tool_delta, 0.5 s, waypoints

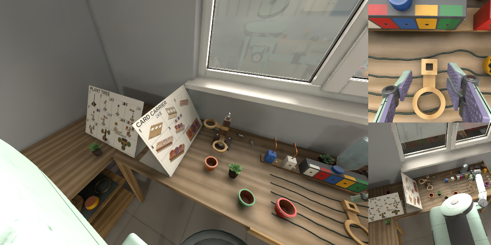R 629 485 157, 11 97 23, 90 0 -43, 54. Base. Camera 574, 0 64 77, 100 0 0

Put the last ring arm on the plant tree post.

R495500563499500501500
